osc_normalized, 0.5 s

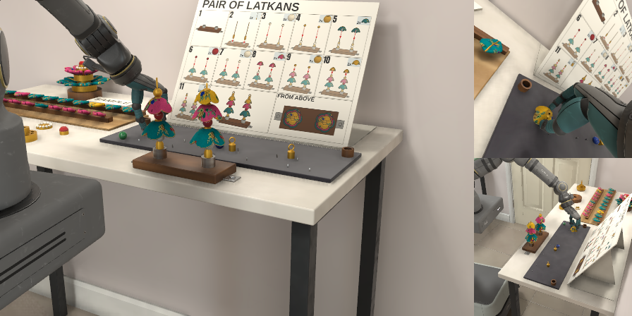R 626 84 29, 2 -2 -100, 82 -57 2, 14, tips 13 21 105, 13 58 106, 5 37 60. Camera -422 -512 344, 88 35 -31, 36 -93 0

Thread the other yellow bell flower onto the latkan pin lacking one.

[0.199, -0.121, 0.000, 0.010, 0.002, 0.116, 0.74, 0.000, 0.000, 0.000, 0.000, 0.000, 0.000, 0.000, 0.000, 0.000]
